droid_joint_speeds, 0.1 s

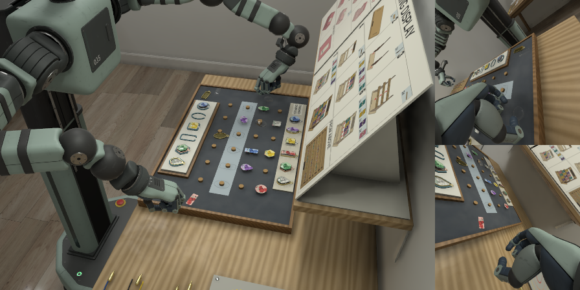R joints 144 92 31 124 49 9 -86, 417 -336 84, 1 -1 -100, 91 40 0, 8, tips 15 25 91, 15 54 91, 5 36 62, -8 34 56. L joints 98 16 19 41 3 -86 -146, 553 246 47, 2 3 -100, 70 71 3, 18, tips 14 -18 91, 14 -61 92, 5 -36 63, -8 -34 55. Torso joints 764. Base. Camera 705 -895 805, -21 73 -65, 97 26 -3

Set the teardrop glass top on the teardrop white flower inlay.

[0.00, -0.01, 0.00, 0.01, 0.00, 0.00, 0.01, 0.90, 0.000, 0.000, 0.000, 0.000, 0.000, 0.000, 0.000, 0.000, 0.000, 0.000, 0.000, 0.000, -0.15, 0.05, 0.07, -0.03, -0.04, 0.18, 0.00, 0.77, 0.000, 0.000, 0.000, 0.000, 0.000, 0.000, 0.000, 0.000, 0.000, 0.000, 0.000, 0.000, -0.001, 0.000, 0.000, 0.00]
